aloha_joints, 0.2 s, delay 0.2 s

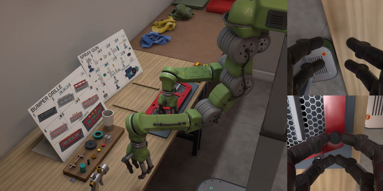R joints -39 -9 39 65 141 116 0, 392 53 67, 1 0 -100, -100 -1 -1, 13, tips 18 -14 147, 18 15 146, -18 5 147, -18 -7 146. L joints 47 -9 37 77 131 133 -111, 346 481 117, 0 0 -100, 96 -27 0, 29, tips 18 23 146, 18 -23 146, -18 -23 146, -18 23 146. Torso joints 837. Base. Camera -100 1379 1209, 35 -74 -58, -91 -42 0
[0.818, -0.160, 0.642, 1.351, 2.292, 2.314, -1.938, 0.23, 0.018, 0.023, 0.146, 0.018, -0.023, 0.146, -0.018, -0.023, 0.146, -0.018, 0.023, 0.146, -0.677, -0.150, 0.673, 1.132, 2.465, 2.022, -0.003, 0.10, 0.018, -0.014, 0.147, 0.018, 0.015, 0.146, -0.018, 0.005, 0.147, -0.018, -0.007, 0.146, 0.837, 0.000, 0.000, 0.000]

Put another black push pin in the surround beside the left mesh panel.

[0.817, -0.157, 0.641, 1.348, 2.292, 2.314, -1.937, 0.23, 0.018, 0.023, 0.146, 0.018, -0.024, 0.146, -0.018, -0.024, 0.147, -0.018, 0.024, 0.147, -0.676, -0.144, 0.655, 1.126, 2.480, 1.996, 0.010, 0.00, 0.018, -0.003, 0.142, 0.018, 0.000, 0.140, -0.018, -0.011, 0.138, -0.018, 0.008, 0.139, 0.837, 0.000, 0.000, 0.000]
